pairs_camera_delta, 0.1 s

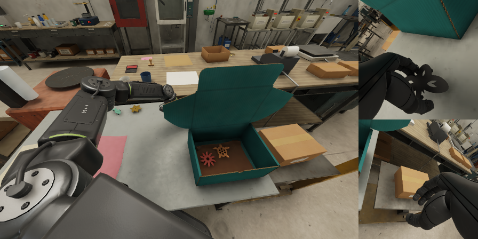R 481 173 284, 0 67 74, 42 -68 61, 25, tips 13 21 104, 18 58 105, 3 57 105, -11 58 102, -23 60 91. L 19 7 714, 0 67 74, -97 -19 17, 45, tips 13 -10 105, 20 -70 105, 5 -65 105, -9 -36 47, -19 -35 43. Base. Head 25 48. Camera 578, 0 -67 -74

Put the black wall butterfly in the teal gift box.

R: position x=+0 y=+0 z=+0 grip=-1 thumb thumb_x=+0 thumb_y=+0 thumb_z=+0 index index_x=+0 index_y=+0 index_z=+0 middle middle_x=+0 middle_y=+0 middle_z=+0 ring ring_x=+0 ring_y=-1 ring_z=+0 little little_x=+0 little_y=-1 little_z=+0 | L: position x=-10 y=-5 z=-7 rotation rx=-0.1 ry=+0.0 rz=+0.0 grip=-15 thumb thumb_x=+1 thumb_y=-9 thumb_z=-1 index index_x=-1 index_y=+6 index_z=+0 middle middle_x=+0 middle_y=+1 middle_z=-1 ring ring_x=+0 ring_y=+0 ring_z=+0 little little_x=+0 little_y=+0 little_z=+0 | base forward=+0 left=+0 turn_left=+0.0 | head pan=-0.1 tilt=+0.0
